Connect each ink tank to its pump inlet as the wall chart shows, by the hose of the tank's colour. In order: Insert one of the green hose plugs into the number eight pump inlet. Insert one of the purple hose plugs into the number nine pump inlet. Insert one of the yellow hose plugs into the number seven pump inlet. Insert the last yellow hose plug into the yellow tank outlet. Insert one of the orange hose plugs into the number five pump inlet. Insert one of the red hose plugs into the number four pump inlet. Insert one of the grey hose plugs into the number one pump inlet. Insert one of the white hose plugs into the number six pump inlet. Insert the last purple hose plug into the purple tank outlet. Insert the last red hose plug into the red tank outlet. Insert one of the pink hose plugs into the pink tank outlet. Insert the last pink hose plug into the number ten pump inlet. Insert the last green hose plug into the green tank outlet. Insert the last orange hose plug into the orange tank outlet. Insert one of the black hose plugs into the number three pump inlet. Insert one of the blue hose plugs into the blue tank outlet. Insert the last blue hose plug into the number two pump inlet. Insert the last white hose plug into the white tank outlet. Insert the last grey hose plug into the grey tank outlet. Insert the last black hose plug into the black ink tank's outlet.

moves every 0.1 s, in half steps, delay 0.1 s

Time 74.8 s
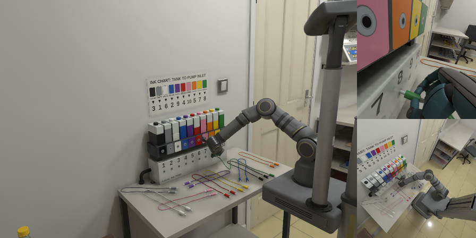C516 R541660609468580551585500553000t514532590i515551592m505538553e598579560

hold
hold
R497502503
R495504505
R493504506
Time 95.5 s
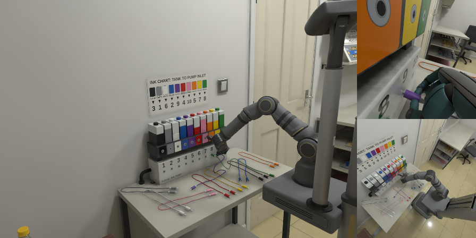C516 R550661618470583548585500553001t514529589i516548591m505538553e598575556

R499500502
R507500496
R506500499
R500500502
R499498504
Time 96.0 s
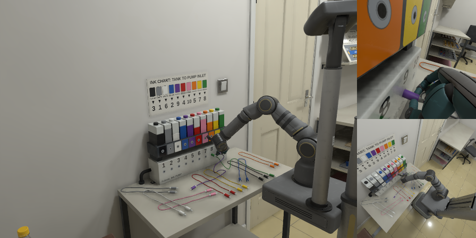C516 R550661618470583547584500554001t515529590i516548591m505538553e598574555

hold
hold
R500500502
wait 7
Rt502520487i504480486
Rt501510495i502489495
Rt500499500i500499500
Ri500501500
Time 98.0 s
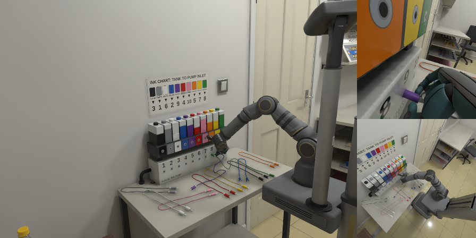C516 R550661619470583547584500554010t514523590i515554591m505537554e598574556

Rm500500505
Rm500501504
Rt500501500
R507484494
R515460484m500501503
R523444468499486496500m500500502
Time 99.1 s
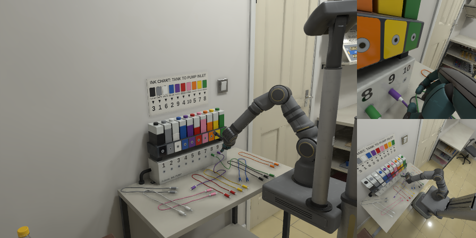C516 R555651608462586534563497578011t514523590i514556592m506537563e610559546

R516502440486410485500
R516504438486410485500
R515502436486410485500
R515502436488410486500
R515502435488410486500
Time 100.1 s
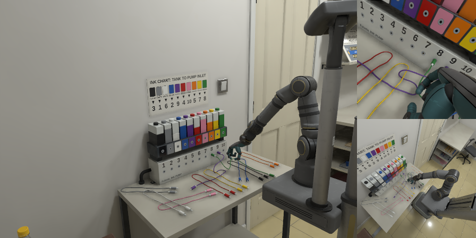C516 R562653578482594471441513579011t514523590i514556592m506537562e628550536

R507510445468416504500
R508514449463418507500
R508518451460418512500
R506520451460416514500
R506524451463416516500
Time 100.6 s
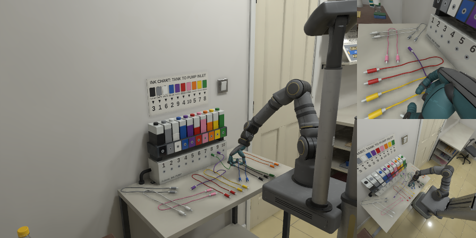C516 R565655562512583446404523514011t514523590i514556592m506537562e629557551

R504530451465416515500
R505540455468422514500
R504548458472428513500
R504554466478444512500
R502556477485462508500
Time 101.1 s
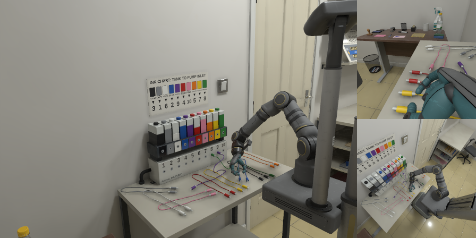C516 R568662553538572441412509454011t514523590i514556592m506537562e621575569

R501546489491480504500
R501526496
hold
hold
hold
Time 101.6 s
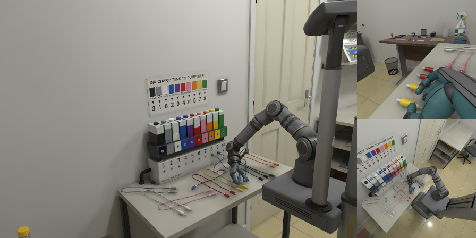C516 R568671549548568444424500434011t514523590i514556592m506537562e615586574

hold
hold
hold
R500498502
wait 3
R504506493498500499500
R509512487495500497500
R511518485
R510520489
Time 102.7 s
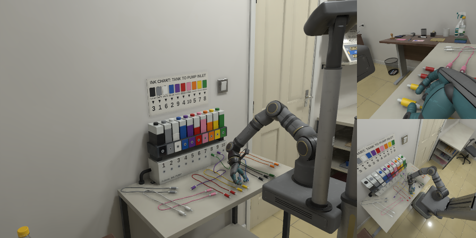C516 R569672548549567444424500435011t514523590i514556592m506537562e615586574

R506520492
R503518497
R502512500
hold
hold
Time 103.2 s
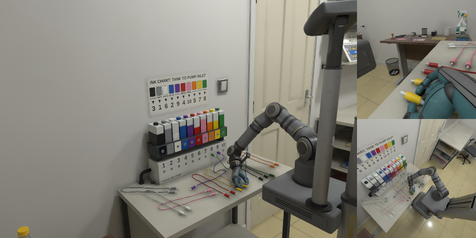C516 R570676546549566443424500435011t514523590i514556592m506537561e615589575

Rm499500502
hold
hold
R502502500t501504500i501495500
R502504500m500500501
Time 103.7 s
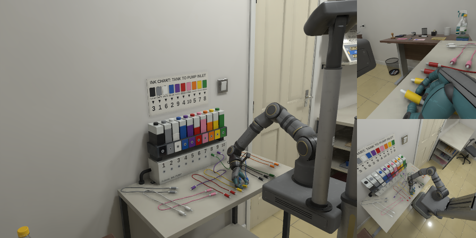C516 R570676546549566443424500435011t514523590i514556592m505536561e615589575

Ri501495500
Rt500502500i500495500
Ri500495500
Rt500497500i500499500
Rt500503498i501495497m501500500
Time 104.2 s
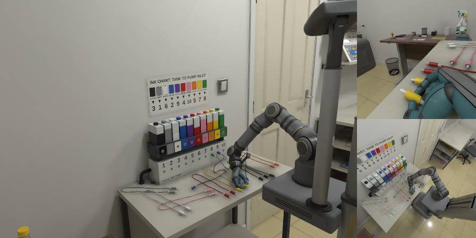C516 R570676546549566443424500435004t515527591i515550593m505536561e615589575

Rt501509495i502491494m500500498
Rt501513494i502488492m500500497
hold
Rt501509496i500491496m500500498
Rm500500498
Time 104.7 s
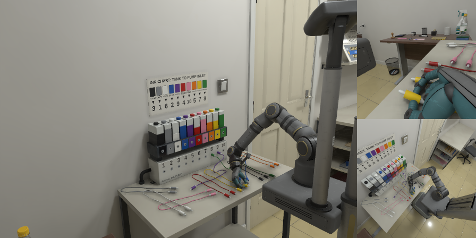C516 R570677546549566443424500435002t514528590i520547590m505537558e615589575

Rm500500498
Rm500500498
Rt501507497i502492496m500500498
Rt501505498i501494497m500500498
Rm500501498
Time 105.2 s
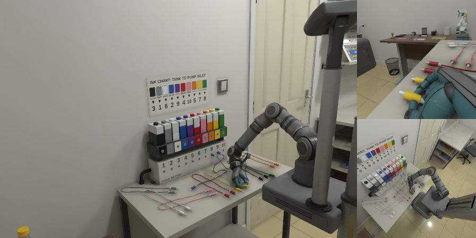C516 R570677546549566443424500435002t514528590i515547591m505537555e615589575

Rt501506498
hold
hold
R499474502503506497500t501509496i502491495
R498448507507514494500t501510496i502490495
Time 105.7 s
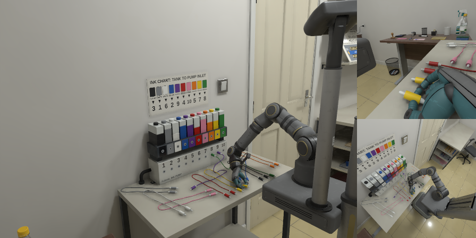C516 R570676546549566443424500435003t515527590i515547591m505538553e615589575

R493426514516532490500t501511495
R489424523523550484500
R486432528528564481500t502513494i501488493
R485446531530570480500t503515493i502486491
R485458531533572482500t503517491i502484489
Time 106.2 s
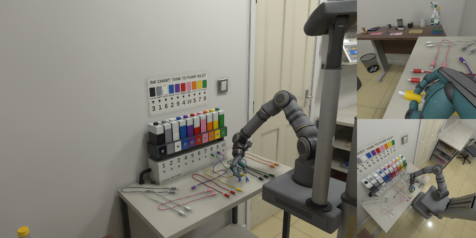C516 R568662550537571440408517464002t514528590i517547592m505538553e622572567

R483464531533574484500t504518490i503482487
R483470533530576488500t504520488i504481486
R483474533529576491500t504521487i504480485
R484478535526578496500
R482480535524578498500
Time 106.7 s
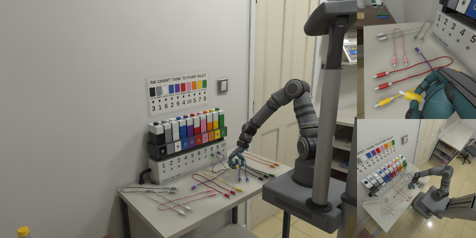C516 R563655557510582444408529526000t513529589i516547591m505538553e627555548

R482484535517580502500
R481486538511580503500
R479490540506582507500
R477492541504580507500
R480496534502570508500
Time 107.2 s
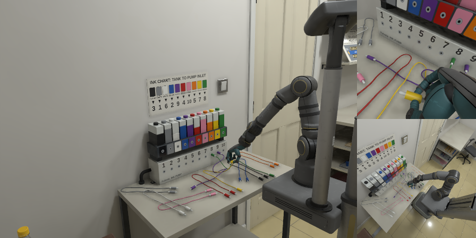C516 R557652566477588458441522578000t513530589i516547592m505538553e628550533

R483498529501558506500
R485500524501550506500e479500489
R482502527501552506500t505518490i504481486e468502487
R479504530503560505500t505514493i503485490m500501499e464504495
R476508535503568505500t505513493e461510508
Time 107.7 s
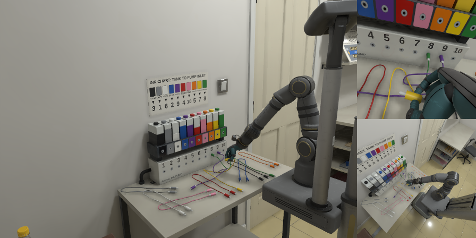C516 R552652573456586474481520596000t513529589i516547592m505538553e624549530

R474512537505574503500t505516491i504484488
R472514538508578500500t504518490i504482487
R470516538512580499500t503520488i505481484m500499501
R467518539518580500500i505480484
R462520545523578502500
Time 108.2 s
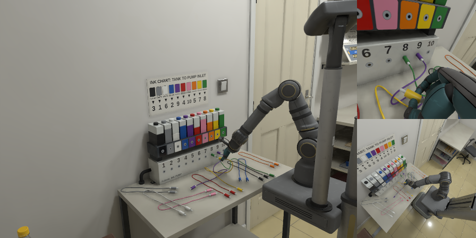C516 R547654581449586504532515593001t516529589i515547592m505538552e613553535

R457524550528574503500
R454524557526566504500
R453524559524552504500
R459518558517534504500
R468512547511518501500
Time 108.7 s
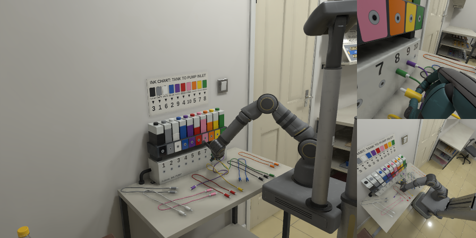C516 R537660595462580547578501562000t516530588i515547591m505538553e593569543

R483506531t502519490
hold
hold
Rt502514493i504484488m500501499
R500498500500500502500t501510496i503487491
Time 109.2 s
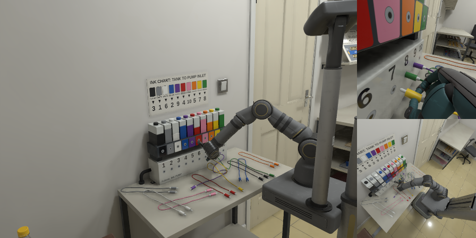C516 R533661600464578551581499558000t516530588i515547592m505538553e588576545

Rt500507498i502490493
hold
Rt501509497
hold
hold
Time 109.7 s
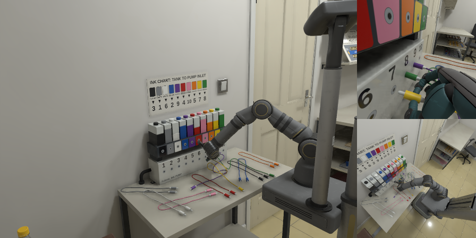C516 R533661600464578551582500558002t514528590i518547591m505538552e588576545

hold
hold
hold
hold
hold
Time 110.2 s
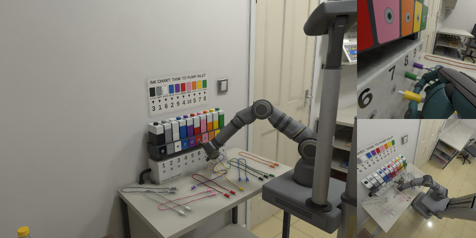C516 R533661600464578551582500558003t514528590i518547591m505538552e588576545

hold
hold
hold
Rt503511495m500499501
hold
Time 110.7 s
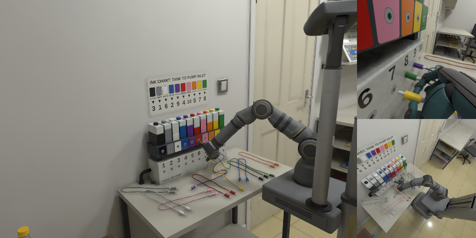C516 R533661600464578551582500558003t514528590i518547591m505538552e588576545

hold
hold
hold
hold
R501506504500510502500
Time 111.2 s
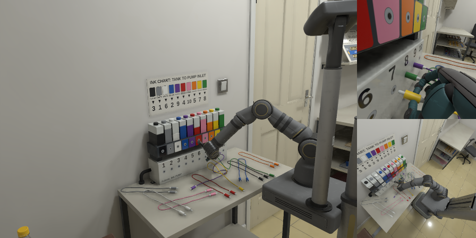C516 R533661600464578551582500558002t515528590i518547591m505538553e588576545

R500512506501520504500
R498516509501528506500
R498516507501528506500
R499510504
R500506502500508502500
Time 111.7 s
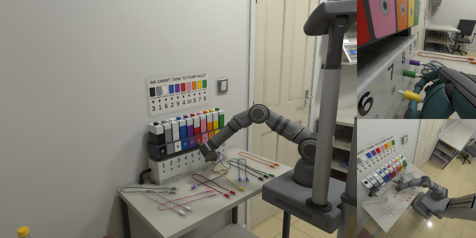C516 R533664602470576557590502544002t515528590i518547591m505538553e585581546

R500500502500502500500
hold
hold
R499498504500500502500t504511495i500490494
R498498507502500501500
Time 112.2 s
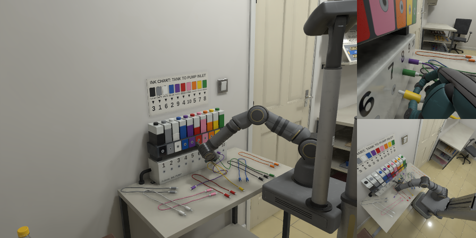C516 R533664602471576558591502542002t515528590i518547591m505538553e584583546

R496496509i500491495
R496496507
R496496509
R496496509
hold
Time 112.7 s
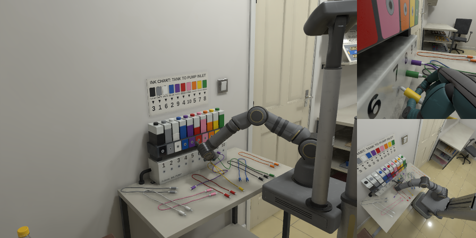C516 R532663603471575559591502542002t518528590i516547591m505538553e584583546

R499498504
Rt500513494i502489494
Rt500515492i503487492
Rt500517491i503485491
Rt501519489i504483488
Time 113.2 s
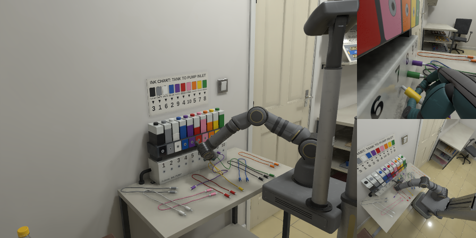C516 R531663604471575559591502542001t518529590i516547591m505538553e584584546

hold
Rt501519489i505481486
Rt499514492i503486490
Rt499510495i502489494m500501499
Rt498507497i501492496
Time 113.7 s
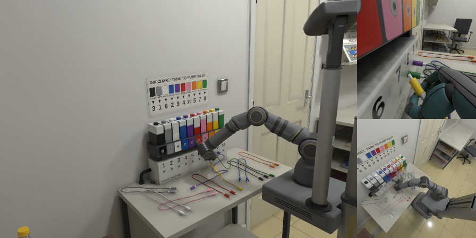C516 R531663604471575559591502542000t518535588i516542590m505538553e584584546

Ri502491495
Rt498508496
hold
Ri502491494m500499501
hold
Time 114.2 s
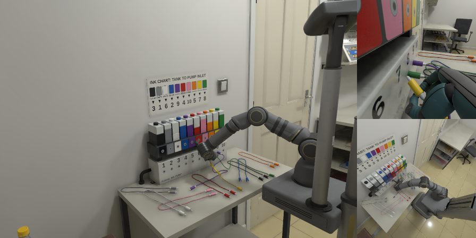C516 R531663604471575559591502542000t517534589i516542591m505538552e584584546

hold
hold
hold
hold
hold
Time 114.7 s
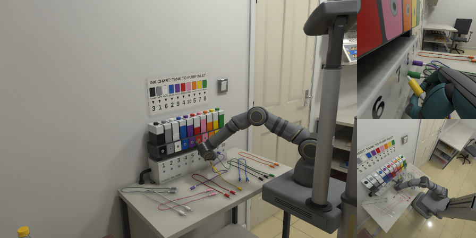C516 R531663604471575559591502542000t517534589i516542591m505537552e584584546

hold
hold
hold
hold
hold
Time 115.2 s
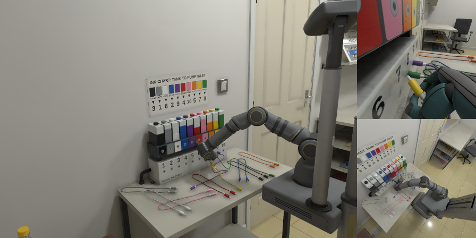C516 R531663604471575559591502542000t517534589i516542591m505537552e584584546

hold
hold
hold
hold
R505500497
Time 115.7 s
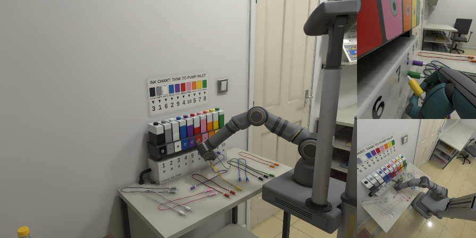C516 R531663604471575559591502542000t517534589i516542591m505537552e584584546

R507500494
R507498494
R503498497
R502498500
hold
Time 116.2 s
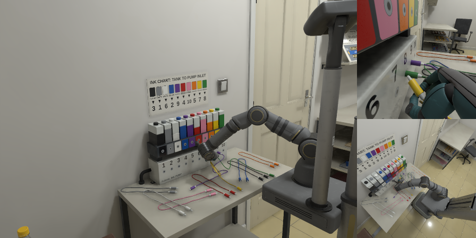C516 R532663603471575559591502542000t517534589i516542591m505537552e584583546

hold
R509498487
R516498473500496500500
R504492458502480501500
R486488452504462501500t499510495i502490493
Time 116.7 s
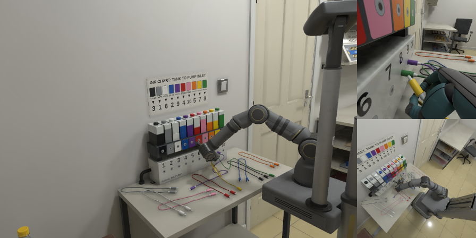C516 R533663600470575559590502544000t517534589i516542591m505537552e584581545

R465484449505448503500t500512493i503488491
R454484450505444503500t499510495i502489493
R451488451505442503500t499509495i502490493
R449494451505444503500t499510494i502489492
R449500451503444503500i502490493
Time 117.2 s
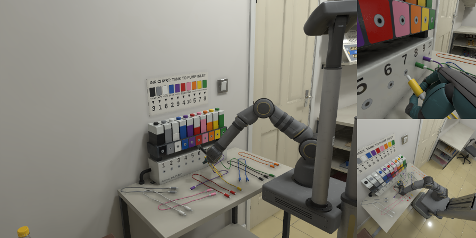C516 R524660588447572545566501575000t517534590i516542591m505537553e588573540

R447506451503444503500t500511493i503488491
R449516453503444505500t500513492i503486490
R458518463503454505500t501516489i504484487
R476512479t501518487i504483485
Rt502520485i505481483
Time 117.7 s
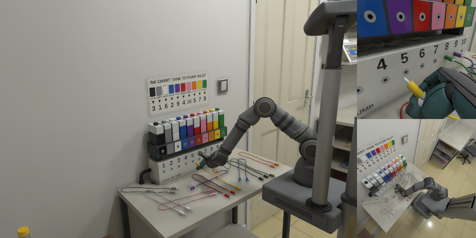C516 R512663577431569522531500595000t517534590i516542591m505537553e588571537

R500500500498498500500
hold
Ri505481482
Rt502520485
Rt501517489i504484487m500500501
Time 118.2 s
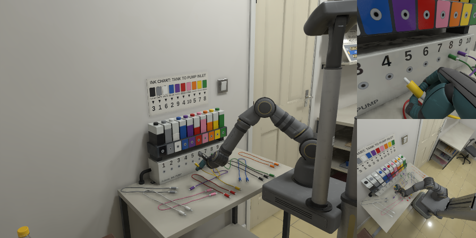C516 R512663577431569520529501596000t517535590i516542592m505537553e588571538

R500494502t498500503i500500502m500499504
R500492502t496479510i497524509m500499508
R502490501t495466509i497535508m500500506
R502490501t497470506i497531505m500500503
R502490501t499482501m500500503
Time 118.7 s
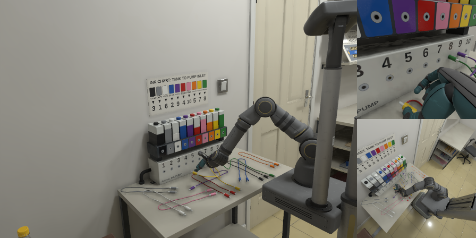C516 R512662577431569520529501596027t513512600i513567601m505537559e588571537

R500490500m500500503
R500492500i500502500
R500492502
hold
hold
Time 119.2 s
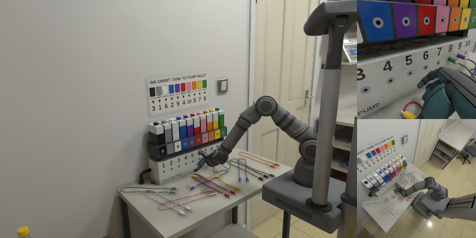C516 R512660576431569520529501596044t513501600i513577601m505537562e589570537

hold
hold
hold
hold
hold
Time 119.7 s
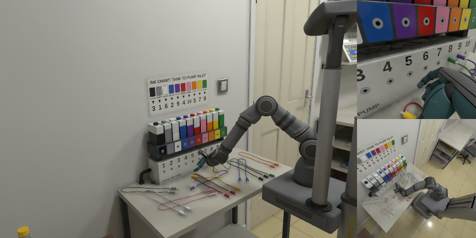C516 R512660577431569520529501596044t513501600i513577601m505537562e589570537

R502500501
hold
hold
hold
R502484500
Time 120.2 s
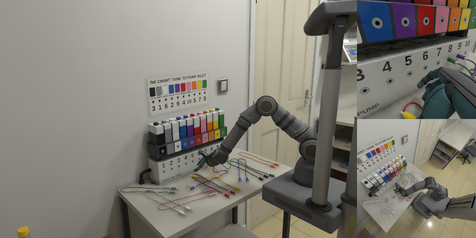C516 R512660577431569520529501596044t513501600i513577601m505537562e589570537

R502470500
R502458501
R502458501
R500458502
R500460500
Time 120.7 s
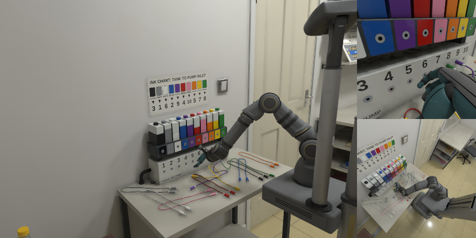C516 R512653577431569520529501596044t513501600i513577601m505537562e592566536

R500472500
hold
hold
hold
R500474502500502500500t500502498i500497497
R502462501500504502500t500507492i500492491
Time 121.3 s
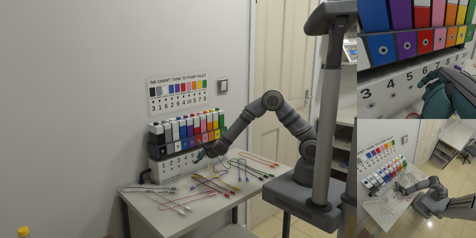C516 R512649576431569520529501596044t513501600i513578601m505537562e595564535

R504504501502512501500t501512491i501489491
R506572499502518501500t500511493i501490494
R502616500502518501500t501509496i501490498
R502620500500512502500i500495500
R502598500500506502500t500503500i500495500
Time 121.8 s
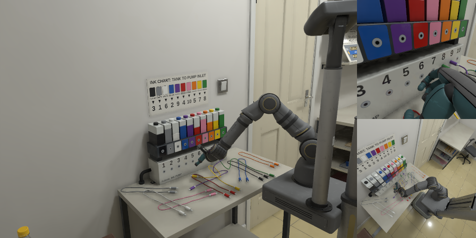C516 R512656576432569527538500593024t513514591i514563591m505537562e590568535

R504574501i501496500
R502542501
R502520501t500502500i500498500
Rt501504500
Rt501502500
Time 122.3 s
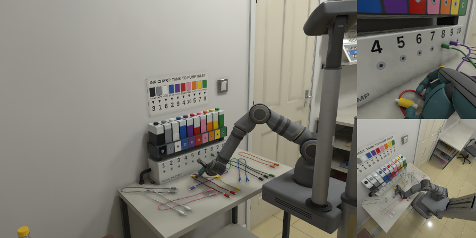C516 R513671576433568529540500592017t513517591i515557591m505537562e582579537

Rt501503499i501495499m500500499
R500498502t500502500i500499500m500500501
R495500503501498504500t500503499i500497499m500500499
R489502505501498506500t500501500i500502500m500500501
R487510505
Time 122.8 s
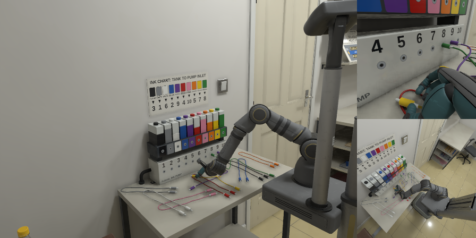C516 R512671577432567529539500592011t514522590i515555591m505537562e582579537

R489514505
R493518504
R497516503
R500510502
R502506501
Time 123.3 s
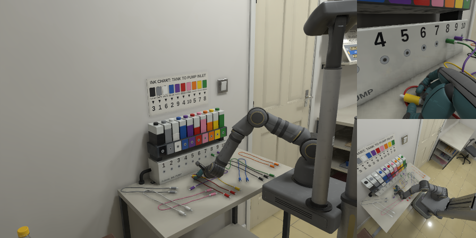C516 R510675577431566529539500592012t514522590i515557591m505537563e580582537

hold
hold
Rm500500499
hold
hold
